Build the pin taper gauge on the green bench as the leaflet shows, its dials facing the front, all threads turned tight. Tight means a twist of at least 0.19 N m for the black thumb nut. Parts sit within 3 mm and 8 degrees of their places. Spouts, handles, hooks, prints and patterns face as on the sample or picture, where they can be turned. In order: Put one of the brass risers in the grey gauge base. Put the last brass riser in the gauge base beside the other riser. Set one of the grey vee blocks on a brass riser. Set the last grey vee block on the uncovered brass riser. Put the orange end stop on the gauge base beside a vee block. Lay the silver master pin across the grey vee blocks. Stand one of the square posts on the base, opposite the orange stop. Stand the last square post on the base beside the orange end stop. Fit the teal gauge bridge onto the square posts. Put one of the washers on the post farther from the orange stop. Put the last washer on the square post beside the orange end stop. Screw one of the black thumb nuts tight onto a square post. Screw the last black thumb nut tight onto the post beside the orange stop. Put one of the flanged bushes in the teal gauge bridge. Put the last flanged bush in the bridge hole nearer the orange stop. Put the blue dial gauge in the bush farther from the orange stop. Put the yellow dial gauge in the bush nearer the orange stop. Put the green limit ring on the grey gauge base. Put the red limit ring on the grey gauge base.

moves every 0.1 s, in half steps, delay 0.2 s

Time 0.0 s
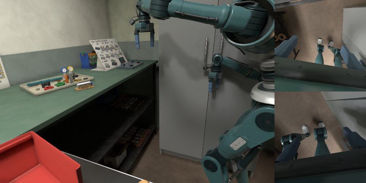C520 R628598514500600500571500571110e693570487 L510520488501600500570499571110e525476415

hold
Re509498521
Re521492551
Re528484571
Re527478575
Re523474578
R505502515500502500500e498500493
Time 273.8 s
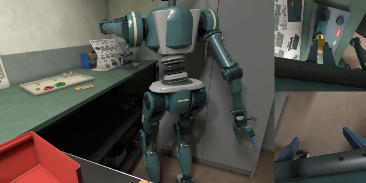C520 R666674463526594478524471407110e624554458 L476529611500600500592499461013e447485543

L498500499
L498502499502498501500
L498508499
L500510500500500500500
L500512500
L502512501
L500512500
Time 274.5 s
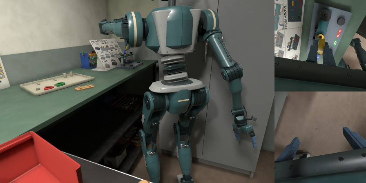C520 R666674463526594478524471407110e624554458 L476530611500600500592500461013e446486543

L500512500
L498512499e498498499
L498512499
L500510500
L500514500
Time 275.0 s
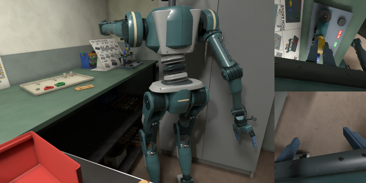C520 R666674463526594478524471407110e624554458 L476534611500600500592500461013e445487543

L500512500
L500512500
L498512499
L498512499
L500512500
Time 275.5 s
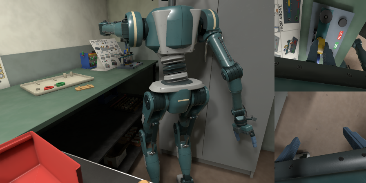C520 R666674463526594478524471407110e624554458 L476537611500600500592500461013e445489543

L500512500
L500518500
L500522500
L500528500
L499502502
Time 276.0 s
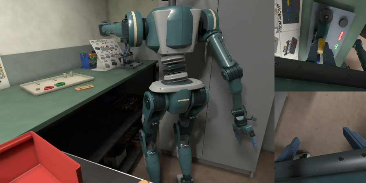C520 R666674463526594478524471407110e624554458 L476537611500600501592500461013e445489542

hold
hold
hold
hold
hold
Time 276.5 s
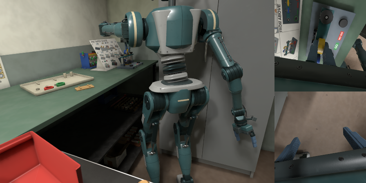C520 R666674463526594478524471407110e624554458 L476537611500600500592500461013e445489543

hold
L501500498
hold
L500500500
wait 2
L500500500500500500510
L500500500500500500509
hold
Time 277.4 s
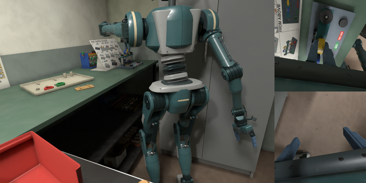C520 R666674463526594478524471407110e624554458 L476537611500600500592500461021e445489543

hold
hold
hold
L500484500
L497466497
L489450483500496500500
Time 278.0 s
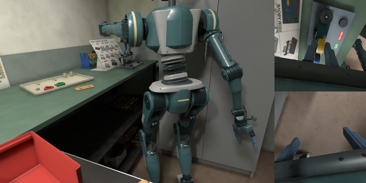C520 R666673463526594478524471407110e624554458 L476536611500600500592500461022e445489543

L475446465500492500539
L457466440500488500500
L443494420500482500500
L438510411500480500500e424506419
L437516409500480500500
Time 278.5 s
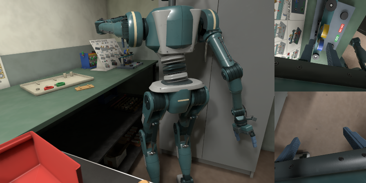C520 R666674463526594478524471407110e624554458 L467527598500600501595500470045e434486532

L439518410498480499500
L438520411498480499500
L438520411498480499500
L437522409498480499500
L438520411498480499500
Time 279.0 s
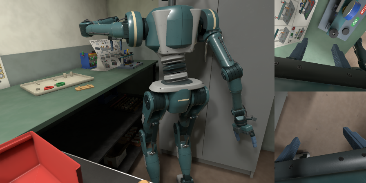C520 R666674463526594478524471407110e624554459 L452531576500600501599500486061e418489507

L438520411499480502500
L438520411499480502500
L438520411498480499500
L440520412498480499500
L438520411500480500500
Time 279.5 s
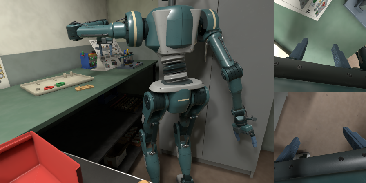C520 R666673463526594478524471407110e624554459 L433537549500600500600500507061e413493478

L438520411500482500500
L439520414498482499500e523506404
L439518414498480499500e528510412
L437518413500480500500e533508414
Re499500502 L438520411500480500500e539504421
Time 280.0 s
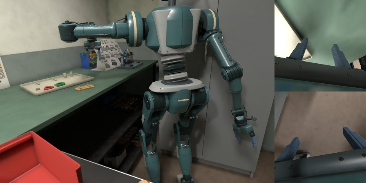C520 R666674463526594478524471407110e623554458 L417542525500600500597500526061e419494450

L438520411500480500500e542504431
L439520414500480500500e539502438
L437520413499480502500e538500446
L438520411497480501500e534500457
L439520414500480500500e531502465
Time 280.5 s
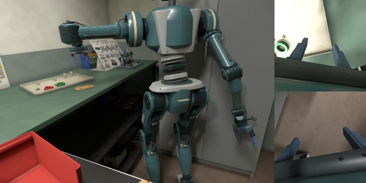C520 R666674463526594478524471407110e623554458 L401547503500600500591500542061e430495432

L439526414500480500500e530504467
L441530415500482500500e521504478
L450532429500484500500e514504486
L464534449499488502500e507506494
L480528473
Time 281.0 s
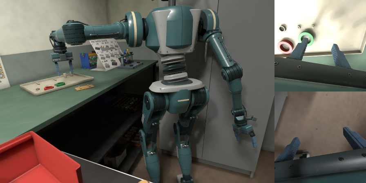C520 R666673463526594478524471407110e623554458 L384554478500600500581500559061e436496424

L493518491500498500500
L498508499
hold
hold
hold
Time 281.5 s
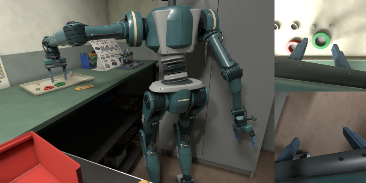C520 R666674463526594478524471407110e623554458 L381559474500600500579500561061e437497424

hold
L502518501
L501534503
L499530502
L500518500
hold
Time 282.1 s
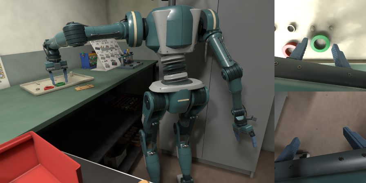C520 R666673463526594478524471407110e623554458 L382564474500600500579500561061e436497424

L500502500
L500500500500500500482
hold
L500500500
hold
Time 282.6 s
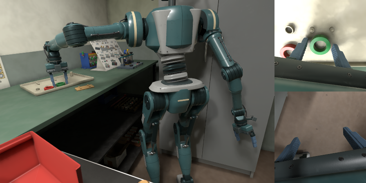C520 R666674463526594478524471407110e623554458 L382565474500600500579500561049e436497424

hold
hold
L500500500498500499494
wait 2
L500484500
L503468503
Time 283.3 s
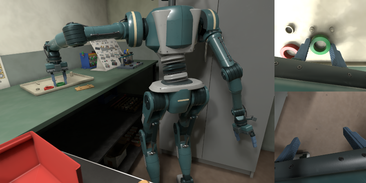C520 R666674463526594478524471407110e623554458 L382565474500600499579500561048e436497425

L522456521
L543454543500498500500e504496495
L561464563500496500500e497500503
L572478575500494500500e490498509
L576488579500494500500e482500519
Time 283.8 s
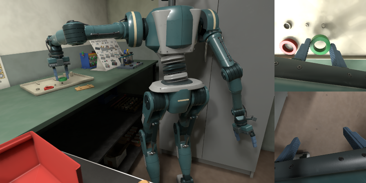C520 R666674463526594478524471407110e623554458 L388556481500600499579501562048e436496424

L576494579500494500500e474500528
L576496579500494500500e469498535
L576496579501494498500e465502546
L576496579501494498500
L576496579500494500500
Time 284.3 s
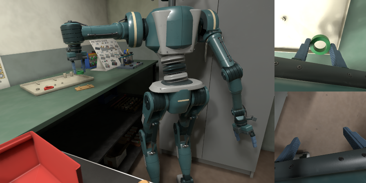C520 R666673463526594478524471407110e623554458 L409553503499600499575501566048e429496433

L576498579500494500500
L576496579503494499500
L576496581503494499500
L574496580500494500500
L576496579500496500500
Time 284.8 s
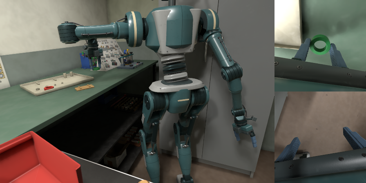C520 R666674463526594478524471407110e623554459 L429553525500600499571500570048e417494454

L576496579501494498500
L576496579501494498500
Re500502500 L576496579500494500500e501492618
L576496579502494501500
L576494581502494501500
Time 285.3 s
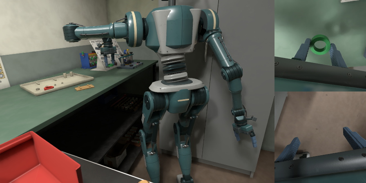C520 R666673463526594478524471407110e623554459 L450552547500600499568501574048e413493486

L576496581501494498500
L576498579501494498500
L576504579
L573508576502496501500e552498593
L560518562502496501500e545498571
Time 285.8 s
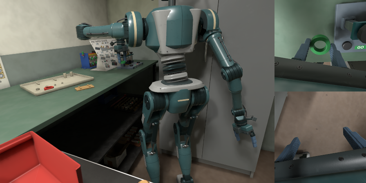C520 R666673463526594478524471407110e623554459 L473552571501600499563501577048e422493517

L539526543502496501500
L519522523
L504514506
hold
hold
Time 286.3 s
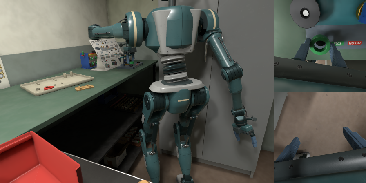C520 R666673463526594478524471407110e623554458 L483557581500600499561500579048e430494529

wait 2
L502502501
L503506499499500497500
L501508498
L500508500
L500510500
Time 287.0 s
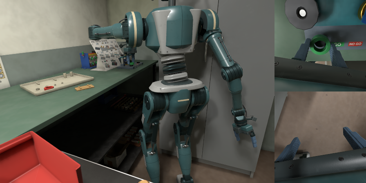C520 R666674463526594478524471407110e623554458 L483559581501600499561500579048e430495528

L500510500
L500510500
L500508500
L500504500
hold
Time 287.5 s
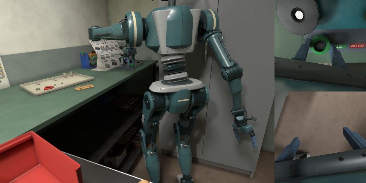C520 R666673463526594478524471407110e623554458 L483561581501600499561500579048e430496528

L500500500
hold
L500500500500500500510
L500500500500500500509
hold
hold
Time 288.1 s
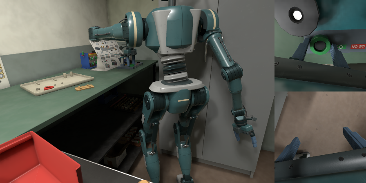C520 R666674463526594478524471407110e623554458 L483562581501600499561500579058e430496528

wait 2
L500484500
L497468497
L480460475
L459462452500500500504
L442472434
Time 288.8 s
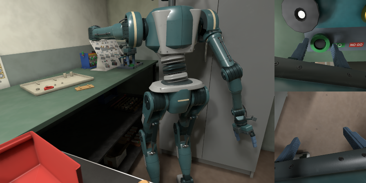C520 R666674463526594478524471407110e623554458 L482557580501600499561500579057e428494526

L435486425
L432494422
L430498421
L429500418
L429502418
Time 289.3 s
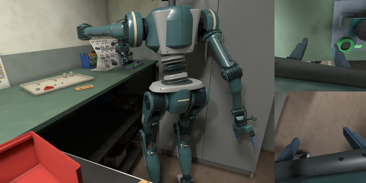C520 R666674463526594478524471407110e623554458 L466552561501600500561499579061e416493501

L430502421
L432502422
L432502420
L431502419
L430502421
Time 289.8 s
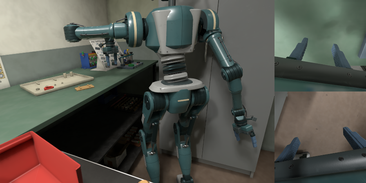C520 R666674463526594478524471407110e623554458 L445552537501600500561499579061e414494468

Re499500502 L430502421e534508395
L430502421e540512402
L432502422e545508412
L431500419e548504422
L430500421e547502435
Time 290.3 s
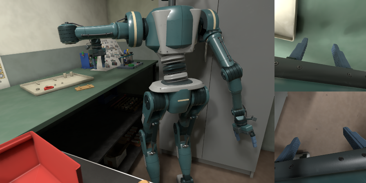C520 R666674463526594478524471407110e623554458 L427552517501600500561499579061e424496440

L430502421e546504443
L430502421
L430502421
L430502421
L432502422e527502474
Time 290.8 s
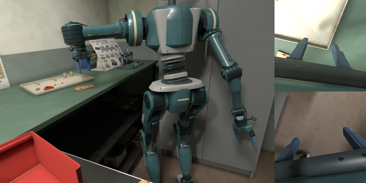C520 R666674463526594478524471407110e623554459 L408552495501600500561499579061e436496424

L430502421e523502479
L430502421e516504487
L430502421
L430508421
L433512424
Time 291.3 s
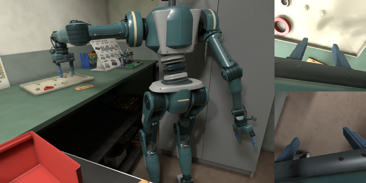C520 R666673463526594478524471407110e623554459 L388553471501600500561500579061e442496419

L443518437
L456524453
L475522475
L490518492
hold
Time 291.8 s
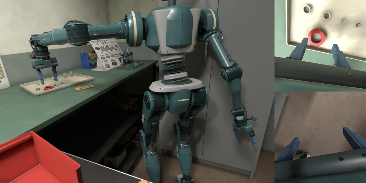C520 R666674463526594478524471407110e623554459 L374558455501600500561500579061e440497421

hold
L501500503
hold
L500504500
L500518500e503514499
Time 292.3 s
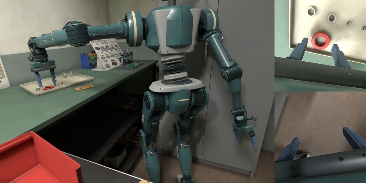C520 R666674463526594478524471407110e623554459 L374559455500600499561500579061e440497421

L499530502
L499528502
L499516502
L500508500
hold
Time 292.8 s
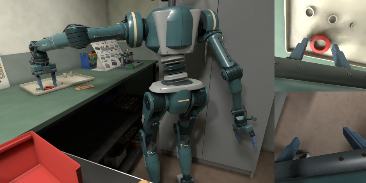C520 R666673463526594478524471407110e623554458 L374564456500600499561500579061e440499421

hold
L500498500502500501482
hold
L500500500500500500500
hold
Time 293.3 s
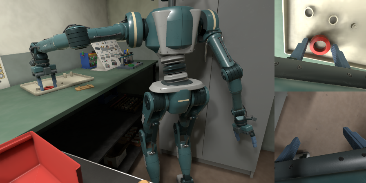C520 R666674463526594478524471407110e623554458 L374565455500600500561500579051e440500421

hold
L500500500500500500494
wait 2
L500486500
L503468503
L517454522
L533448541
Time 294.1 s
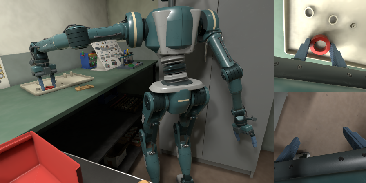C520 R666673463526594478524471407110e623554458 L374563456500600500561500579049e440499421

L549454562
L559466575
L564476579e497500503
L565480581e490506509
L564482583
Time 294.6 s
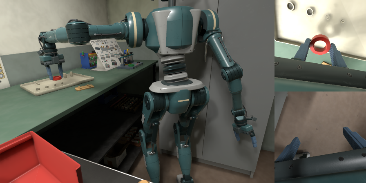C520 R666673463526594478524471407110e623554458 L387551473500600500561500579049e441495420

L564484583
L565484581
L565484581
L564484583500500500500e459500544
L564484583e456502552
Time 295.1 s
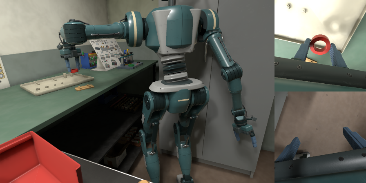C520 R666674463526594478524471407110e623554459 L405547495500600500561500579049e434494427

L562484582e455502560
L564484583e454500568
L565484581
L565484581
L562484582
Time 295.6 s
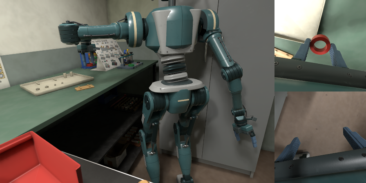C520 R666673463526594478524471407110e623554458 L421543516500600499561500579049e422494444

L564484583
L565484581
L563482580
L562484582
L564484583e502488610
